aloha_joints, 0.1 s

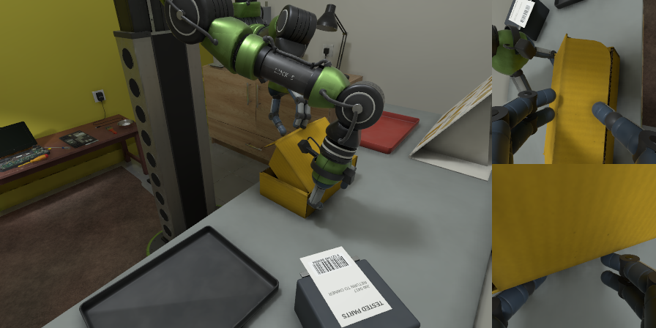R joints -13 33 40 -10 -88 -73, 577 -56 43, -16 45 -88, 14 89 43, 58, tips 0 -38 146, 12 37 146, -12 37 147. L joints -28 -7 111 19 -102 17, 437 -19 156, 52 -38 -76, -82 1 -57, 39, tips 0 28 146, 12 -28 146, -12 -28 147. Torso joints 772. Base. Camera 794 -556 435, -59 62 -52, 74 68 -3
[-0.481, -0.117, 1.934, 0.325, -1.786, 0.304, 0.31, 0.000, 0.028, 0.146, 0.012, -0.028, 0.146, -0.012, -0.028, 0.147, -0.234, 0.584, 0.694, -0.177, -1.544, -1.277, 0.46, 0.000, -0.038, 0.146, 0.012, 0.037, 0.146, -0.012, 0.037, 0.147, 0.772, 0.000, 0.000, 0.000]

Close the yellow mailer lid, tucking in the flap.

[-0.457, -0.082, 1.860, 0.339, -1.791, 0.273, 0.32, 0.000, 0.030, 0.146, 0.012, -0.028, 0.146, -0.012, -0.027, 0.146, -0.233, 0.585, 0.693, -0.177, -1.544, -1.277, 0.46, 0.000, -0.038, 0.146, 0.012, 0.037, 0.146, -0.012, 0.037, 0.147, 0.772, 0.000, 0.000, 0.000]
